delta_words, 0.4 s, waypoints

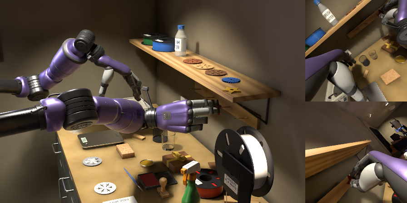R 256 573 1560, 93 8 35, 35 -38 -85, 11, tips 27 57 218, 42 92 220, 10 96 220, -17 76 98, -39 73 89. L -170 633 1858, 0 100 0, -94 0 -35, 168, tips 26 18 216, 37 -182 218, 7 -183 219, -22 -184 213, -49 -181 180. Camera 873, 0 33 94, 100 0 0

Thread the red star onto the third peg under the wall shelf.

R right 5 down 1 away 1 tipaway 0 close 11t501509498i499497499m500496498r500500500l501499500 L right 0 tipaway 0i500500500m500500500
